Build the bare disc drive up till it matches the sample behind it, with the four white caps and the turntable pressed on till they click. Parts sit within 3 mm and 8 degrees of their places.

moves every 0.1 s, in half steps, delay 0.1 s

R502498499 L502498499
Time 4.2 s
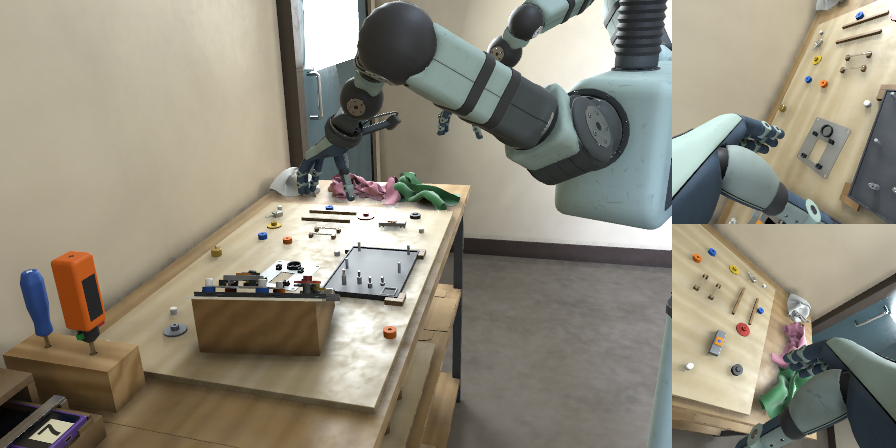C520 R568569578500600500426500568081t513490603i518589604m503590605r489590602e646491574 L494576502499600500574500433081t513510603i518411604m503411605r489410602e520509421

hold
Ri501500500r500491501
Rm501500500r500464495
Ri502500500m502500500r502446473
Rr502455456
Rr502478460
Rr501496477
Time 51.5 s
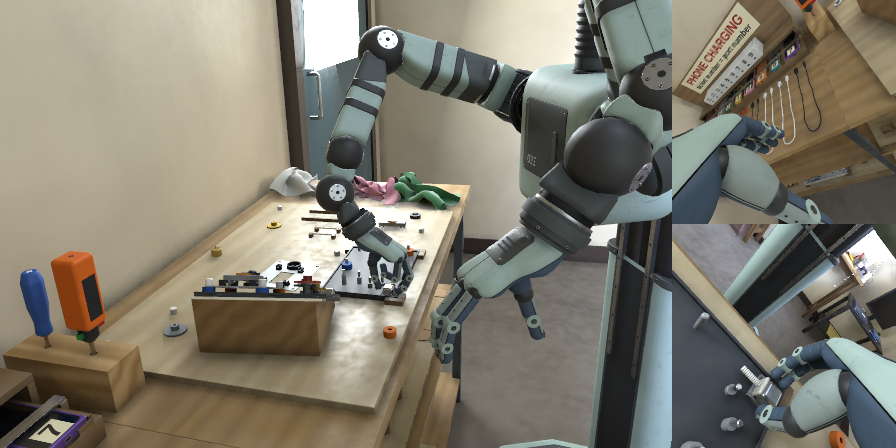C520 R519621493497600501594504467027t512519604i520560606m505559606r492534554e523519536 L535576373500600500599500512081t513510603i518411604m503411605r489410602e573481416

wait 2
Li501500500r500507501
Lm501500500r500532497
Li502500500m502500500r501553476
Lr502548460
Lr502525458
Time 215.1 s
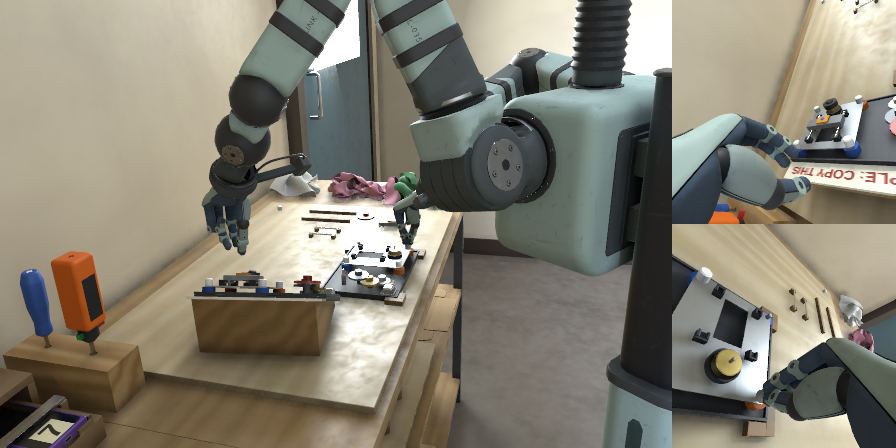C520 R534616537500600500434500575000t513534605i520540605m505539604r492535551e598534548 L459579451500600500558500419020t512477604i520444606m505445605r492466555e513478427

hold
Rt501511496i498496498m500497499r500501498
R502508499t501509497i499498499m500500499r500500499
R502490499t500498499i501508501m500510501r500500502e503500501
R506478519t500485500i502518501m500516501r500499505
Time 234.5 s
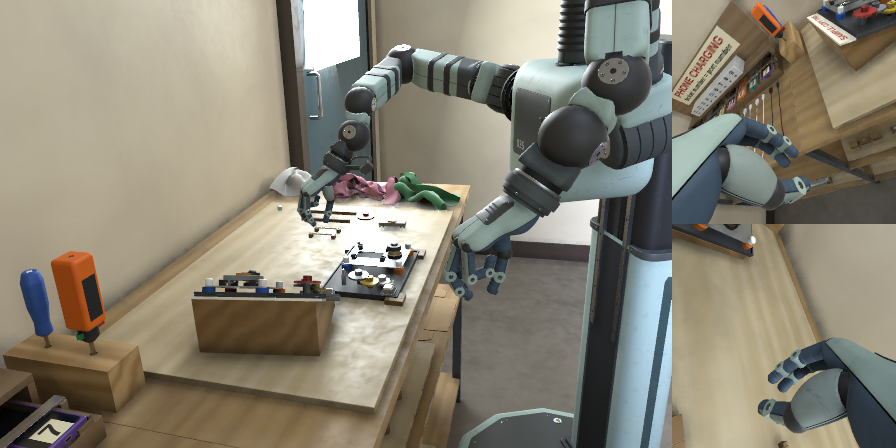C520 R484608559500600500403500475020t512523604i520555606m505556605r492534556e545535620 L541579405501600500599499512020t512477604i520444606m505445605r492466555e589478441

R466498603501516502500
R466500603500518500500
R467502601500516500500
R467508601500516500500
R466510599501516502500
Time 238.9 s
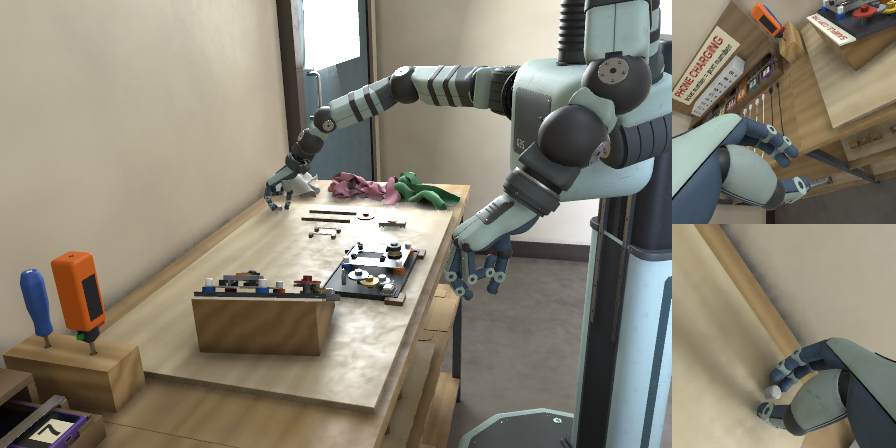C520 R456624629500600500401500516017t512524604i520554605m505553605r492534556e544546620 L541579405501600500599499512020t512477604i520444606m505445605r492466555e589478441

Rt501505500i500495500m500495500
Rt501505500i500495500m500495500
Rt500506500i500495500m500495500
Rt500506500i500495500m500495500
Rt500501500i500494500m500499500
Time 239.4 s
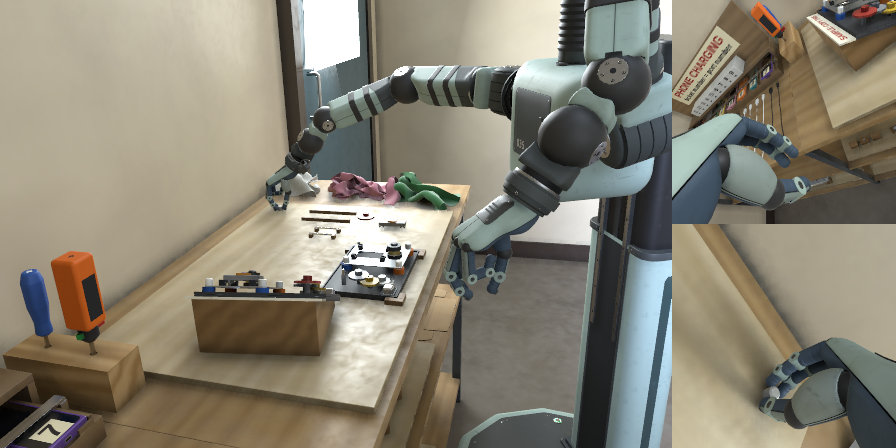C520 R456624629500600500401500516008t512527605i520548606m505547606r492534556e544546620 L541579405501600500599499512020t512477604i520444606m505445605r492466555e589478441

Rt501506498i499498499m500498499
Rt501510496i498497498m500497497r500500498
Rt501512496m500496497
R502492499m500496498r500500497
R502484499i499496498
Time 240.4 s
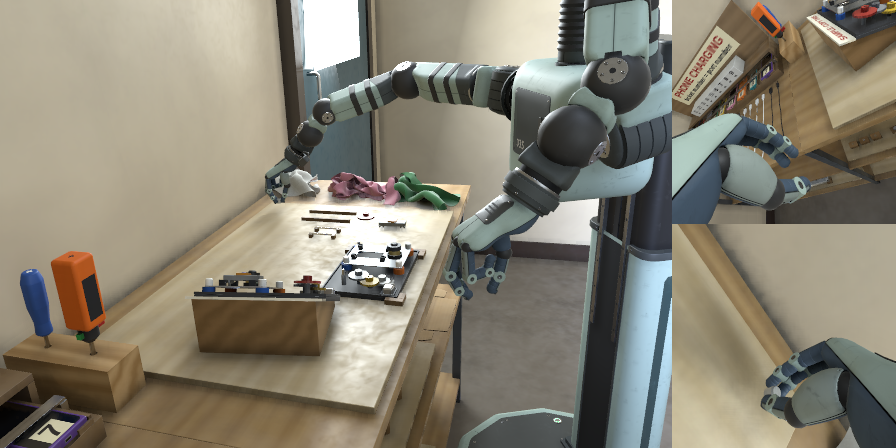C520 R456618629499600500401499516005t513530604i520547605m505547605r492534551e545543621 L541579405501600500599499512020t512477604i520444606m505445605r492466555e589478441

Rt500508498r500500498
hold
hold
R514492483500496500500r500501499
R525488465500492500500e521498519
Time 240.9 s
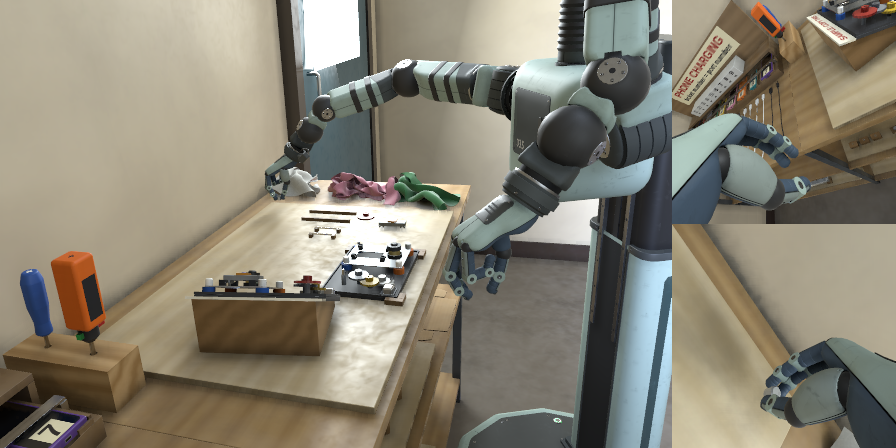C520 R456617629500600500401500516005t513529605i520547605m505546605r492534549e546542622 L540579406501600500599499512020t512477604i520444606m505445605r492466555e589478441

R539482444500490500500
R552478425500486500500
R558476412500484500500t500509497r500501499
R561480409500484500500
R561482409500484500500
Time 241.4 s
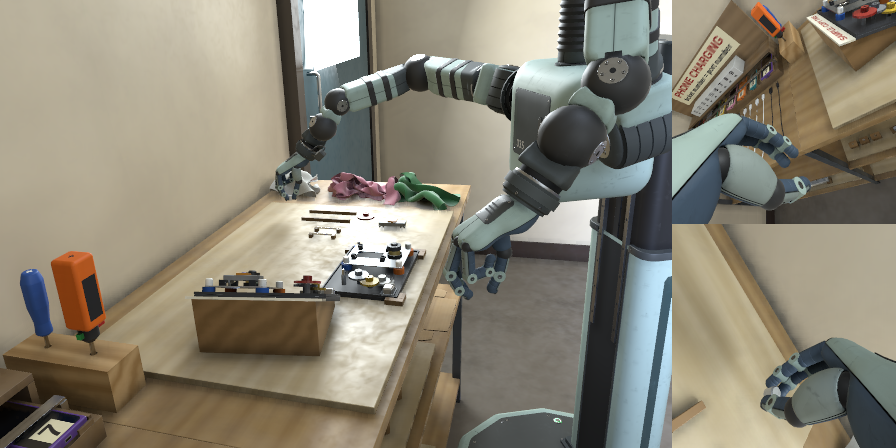C520 R468612611499600500400499504005t513529605i520547605m505546605r492535548e556540630 L541579406501600500599499512020t512477604i520444606m505445605r492466555e589478441

R561484409500482500500
R563488407499482498500
R563492407499482498500
R563498407500482500500e495502497
R563502407500482500500
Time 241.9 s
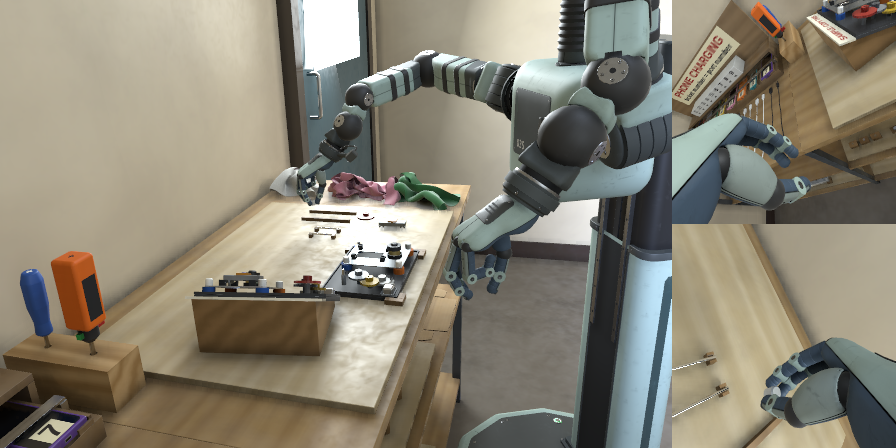C520 R484609586499600500401499488005t513529604i520547605m505546605r492536547e559539631 L541579405501600500599499512020t512477604i520444606m505445605r492466555e589478441

R563506409499484498500
R561508409499484498500
R563510407500482500500
R560510412500482500500
R554510424500486500500
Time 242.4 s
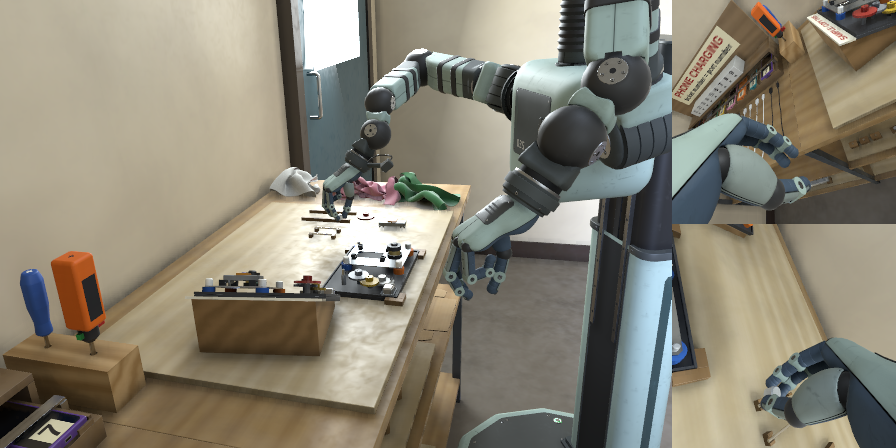C520 R501611561499600500404499472005t513529604i520547605m505546605r492536547e550536624 L540579405501600500599499512020t512477604i520444606m505445605r492466555e589478441

R542508440500490500500e462498466
R530508457499492498500
R521510472499494498500
R510506486
hold
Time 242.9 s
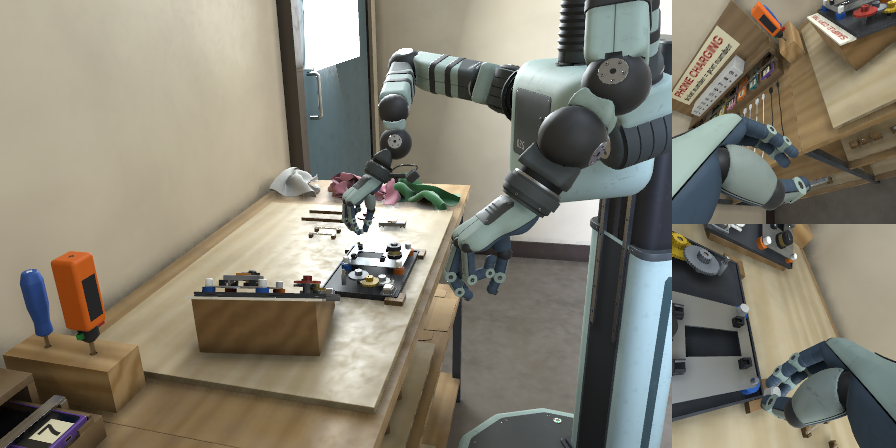C520 R509614548500600500407500464005t513529604i520547605m505546605r492536547e543536618 L540579405501600500599499512020t512477604i520444606m505445605r492466555e589478441

hold
hold
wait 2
R501500502
hold
hold
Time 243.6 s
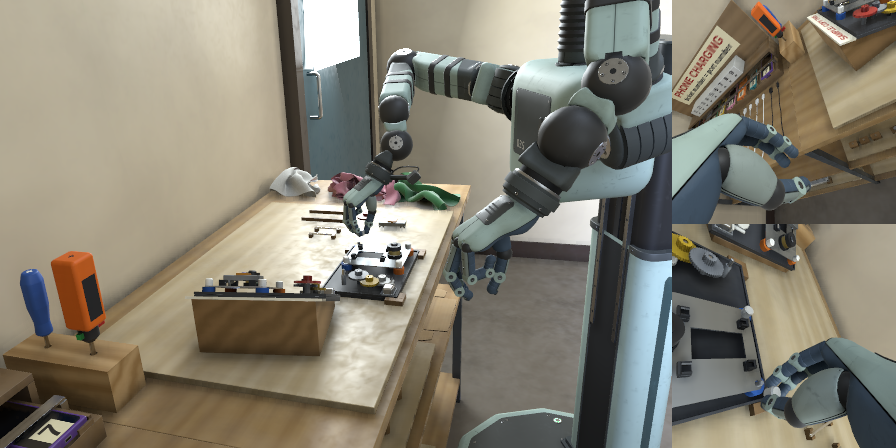C520 R509614548500600500407500464005t513529604i520547605m505546605r492536547e543536618 L541579405501600500599499512020t512477604i520444606m505445605r492466555e589478441

hold
R498504494
R496508489
R496510487
R496508487
R495506491
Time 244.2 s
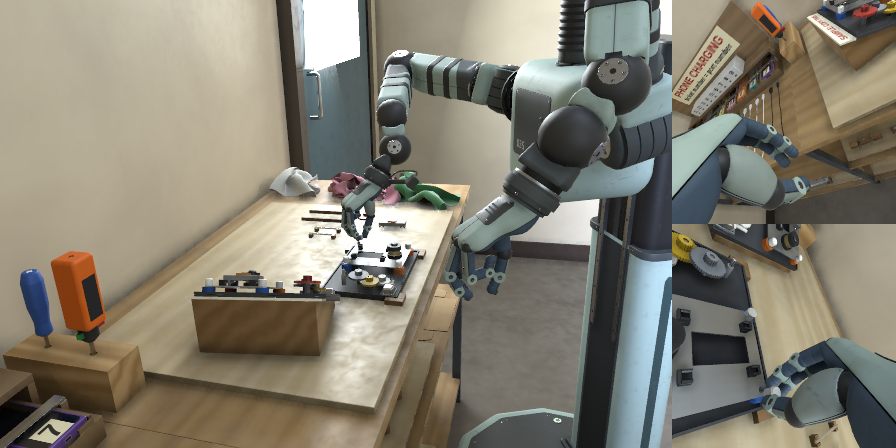C520 R508616546500600500407500464005t513529604i520547605m505546605r492536547e540536615 L540579405501600500599499512020t512477604i520444606m505445605r492466555e589478441

R497506497
R499506503
R501506502
R503504501t499508498i500496499m500495498r500501500
R503504501
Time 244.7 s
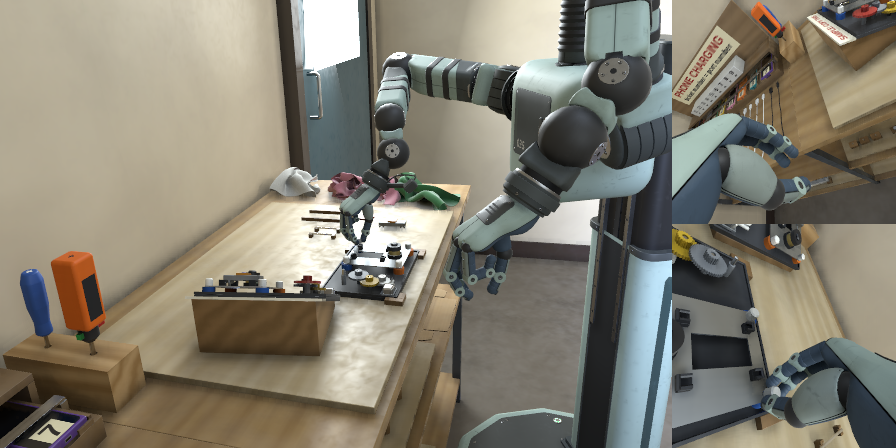C520 R507618545500600500407500464005t513529604i520547605m505546605r492536547e539538614 L541579405501600500599499512020t512477604i520444606m505445605r492466555e589478441

hold
hold
hold
Rt500504499i499499500m499497499
Rt500499500i499500500m500499500
Ri500501500m500501500
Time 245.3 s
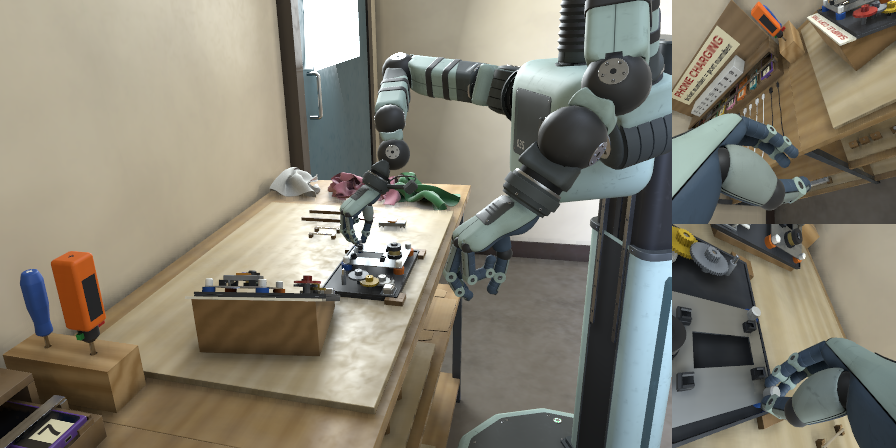C520 R507618545500600500407500464005t512529605i521547606m505547606r492537547e540538615 L541579405501600500599499512020t512477604i520444606m505445605r492466555e589478441

Rt500499500
Ri500501500m500501500
Rt500499500i500501500m500502500
Rt500495500i500506500m500506500
Rt500493499i500510499m500509499r500499504
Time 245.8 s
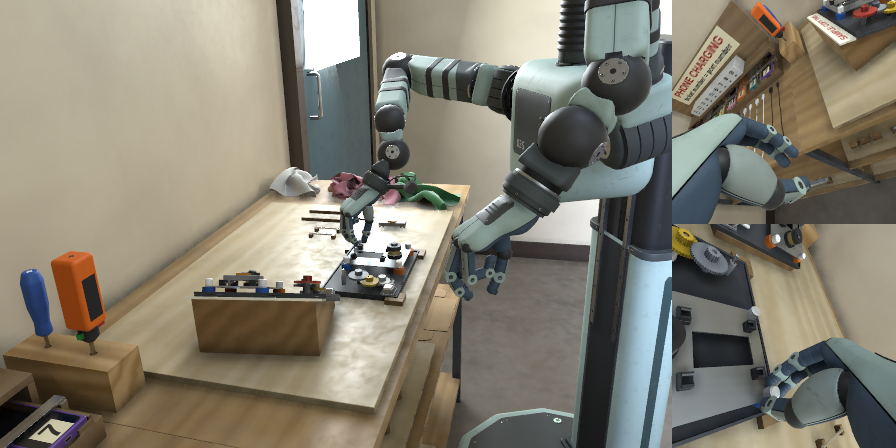C520 R507619546500600500407500464009t512527605i521549606m506549606r492537547e540538615 L541579405501600500599499512020t512477604i520444606m505445605r492466555e589478441

Rt500495500i499508500m500507500r500498505
Rt500498500i499504500r500498506
Rr500499504
Rt500501500i500499500r500499503
R502494499
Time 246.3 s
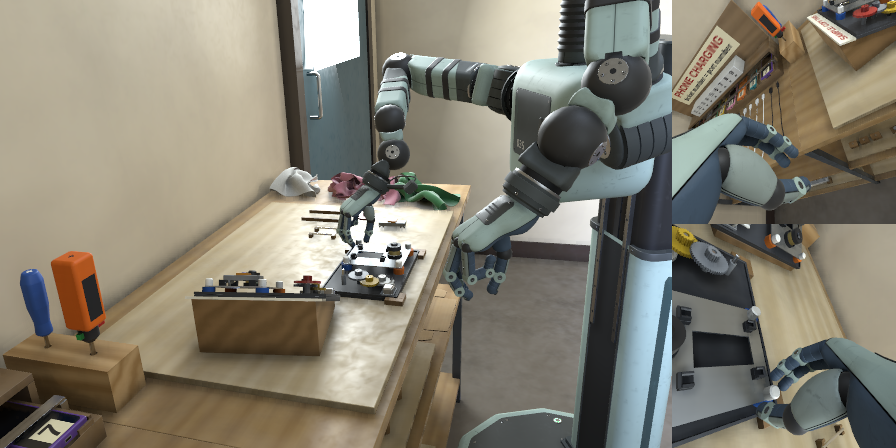C520 R507619546500600500407500464022t512522605i520557605m506556605r492534554e540538615 L541579405501600500599499512020t512477604i520444606m505445605r492466555e589478441

R502488499
R500482500r500500501
R498478501
R500482500
hold
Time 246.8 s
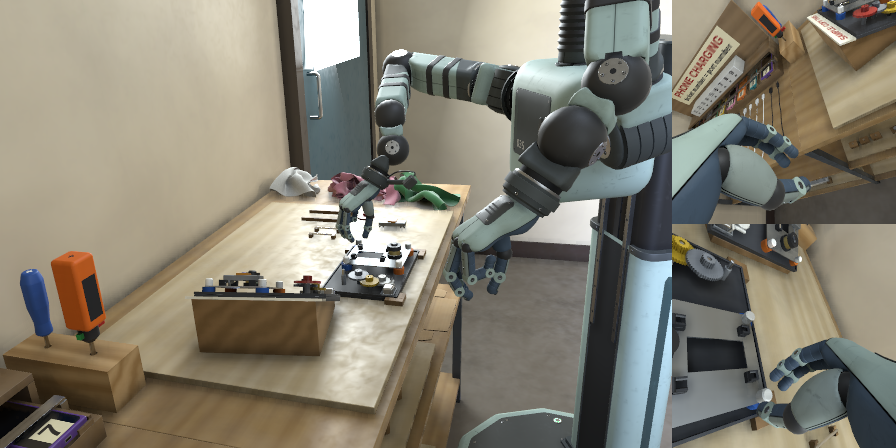C520 R506615545500600500407500464021t512522605i520556605m506556605r492534555e540535614 L541579405501600500599499512020t512477604i520444606m505445605r492466555e589478441

R503498501
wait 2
Rt500504500i500496500m500496500
Rt500506500i500495500m500494500
Ri500494500
Rt500506500i500494500m500494500
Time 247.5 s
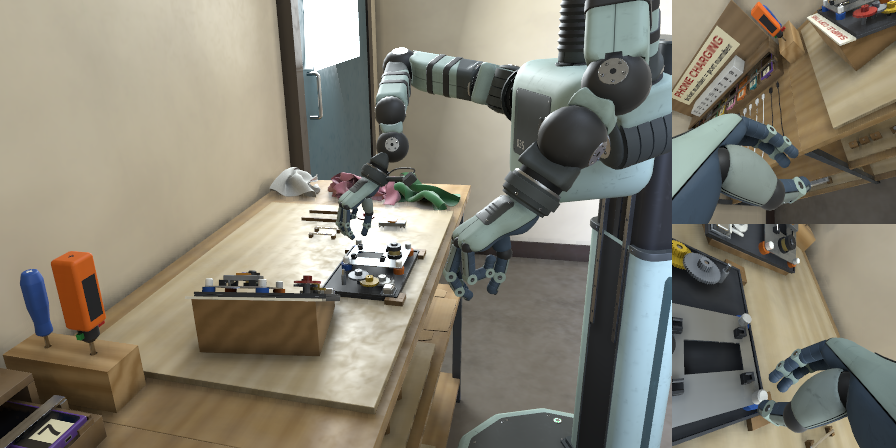C520 R507614546500600500407500464014t512526605i520552606m506552606r492534555e540535615 L541579405501600500599499512020t512477604i520444606m505445605r492466555e589478441

Rt500505500i500494500m500494500
Rt500505500i500494500m500494500
Rt500505500i500494500m500494500
Rt500506500i500495500
R502502499499500503500t500504499i499497499m500497499
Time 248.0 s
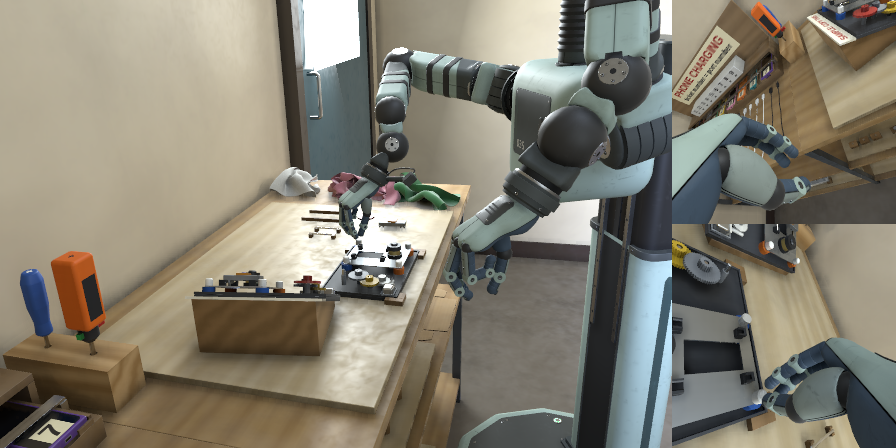C520 R507614546500600500407500464000t512533605i520544606m506544606r492534555e540535615 L541579405501600500599499512020t512477604i520444606m505445605r492466555e589478441

R502506499t501509497i498495498m499495498r500500498
R501510502500500500500t501509497
R500510500t501505498i500497499m499497498r500500497
R502510499t501507498i500496499m500497498
R501514502t501511496i499495498m500495497r500500498
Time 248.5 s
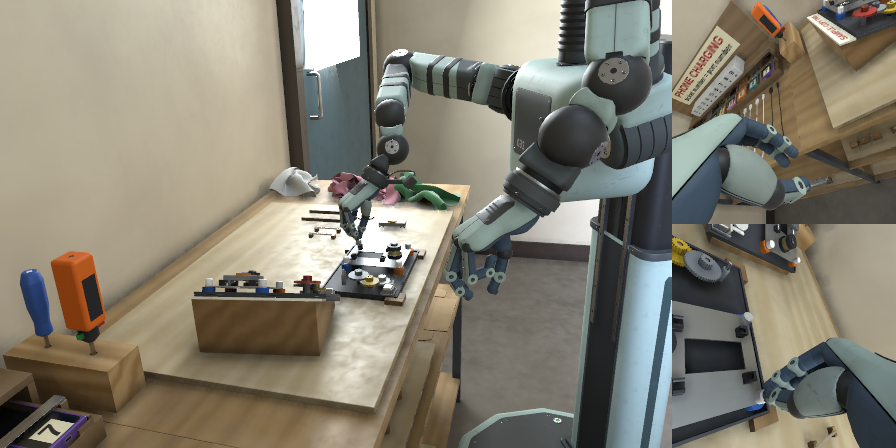C520 R507616545499600500407499464000t512535604i520542605m505542605r492534553e540536615 L541579405501600500599499512020t512477604i520444606m505445605r492466555e589478441

R501518502t501513496i498494498r500500498
R501522502t501510496i498496498r500500498
R501524502r500500498
Rt502505498i499498499m499498499r500501498
Rt502508497i500498499m499497499r500501499
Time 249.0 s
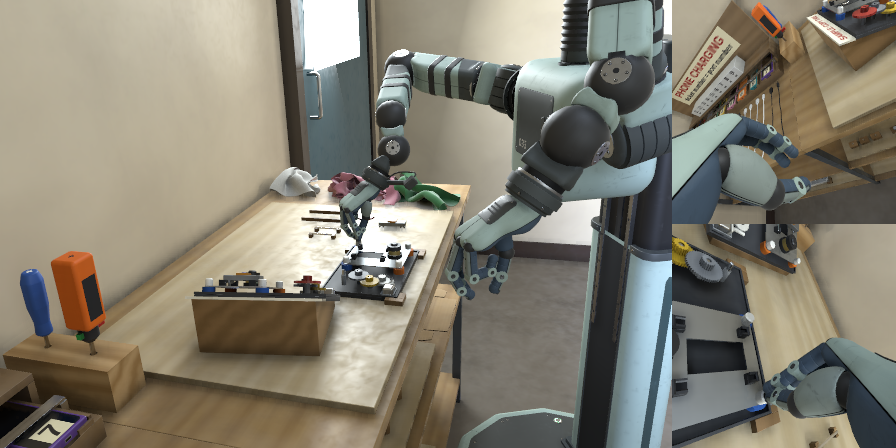C520 R507616545499600499407499464000t511536604i519540605m505542605r492534550e540536615 L541579405500600500599500512020t512477604i520444606m505445605r492466555e588478441

Rt502510497i500498499m499496498
Rt503511496i499497499r500501499
R501516504m500495498
R501500504t502511497i499498499
R501486504
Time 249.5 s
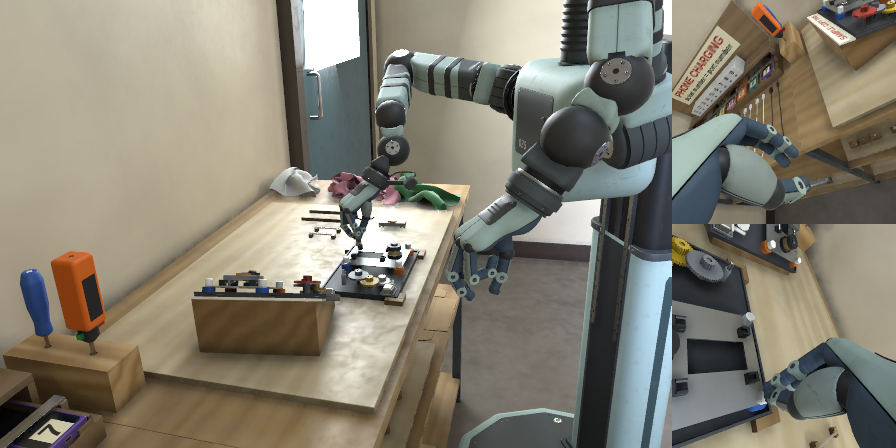C520 R507616545500600500407500464000t512536604i519540605m505541605r492536548e540536614 L541579405501600500599499512020t512477604i520444606m505445605r492466555e588478441

R501476502t502508497i499497499m500496498r500500499
R504474501t501505499i500499500m500498499r500500501
Rt501504499i500501500m500499499r500499503
Rt501506498i500499499m500498498r500499504
Rt501504499i500499500m500499499
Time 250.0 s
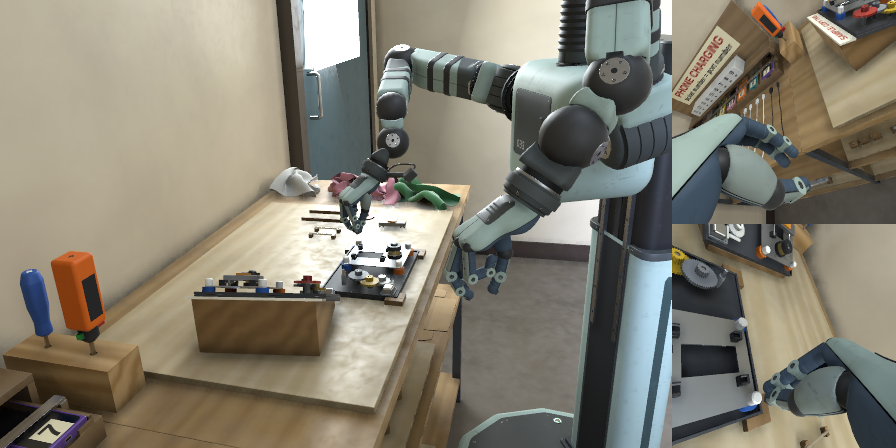C520 R507612546499600500407499464000t512536605i519540605m505542605r492535551e541533615 L541579405501600500599499512020t512477604i520444606m505445605r492466555e589478441

Rm500498499r500499502
hold
Rt501503499i500501500m500499500r500500501
Rt501499500i501505501m500498499
Rt500486502i501517503m499492489r500500501
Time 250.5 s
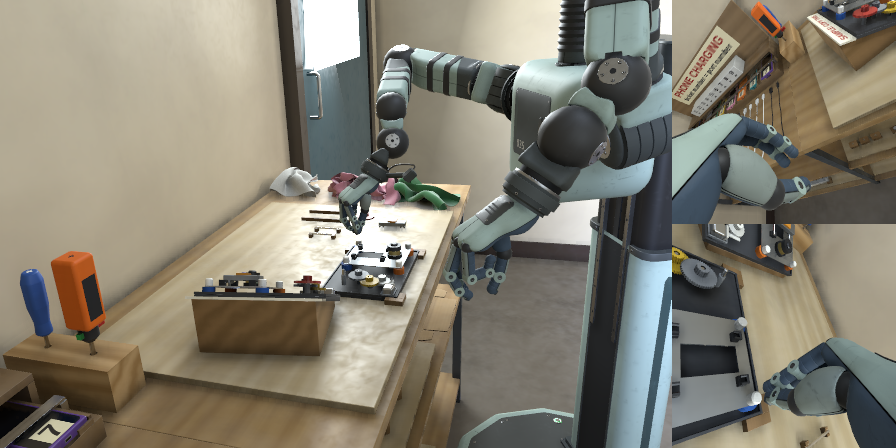C520 R507612546500600500407500464000t512535605i520541605m505543606r492534553e540533615 L541579405501600500599499512020t512477604i520444606m505445605r492466555e589478441

Rt499472502i497536502m499488474r500500501
Rt499466500i495542499m500493464r500500502
Rt501467497i493534496m501502469r500500502
Rt501477496
Rt501486497i497511497
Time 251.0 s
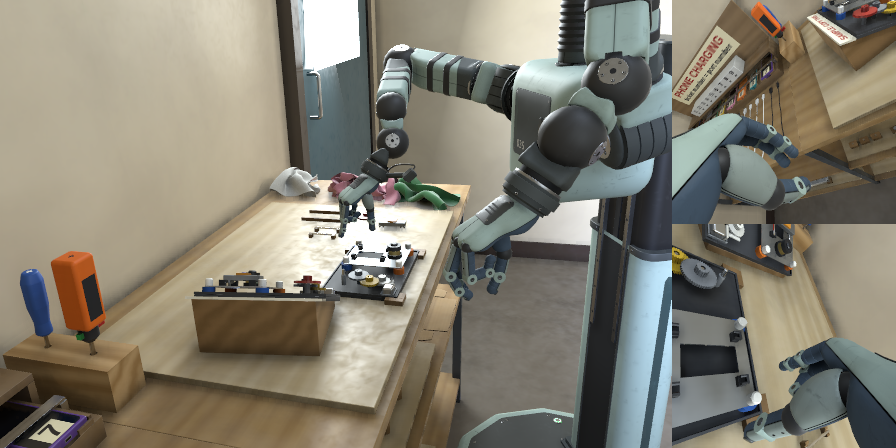C520 R506612546500600500407500464050t513496605i514582606m505535565r492534555e540533615 L541579405501600500599499512020t512477604i520444606m505445605r492466555e589478441

Rm500501498
Ri499505498
R501498502t500505501i500498500
R497496509500494500500t500508501i500494500
R492494519500486500500t500511496i500492495
